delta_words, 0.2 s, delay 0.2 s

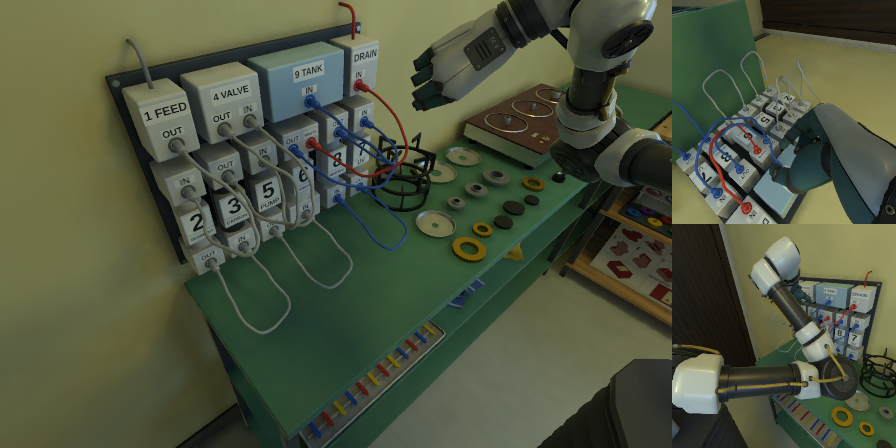R 143 228 548, -32 62 72, -72 34 -61, 12, tips 15 28 124, 15 66 125, 6 44 74, -10 40 66, -22 39 59. Base. Camera 1481, 1 67 74, 100 -1 0

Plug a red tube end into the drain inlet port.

done
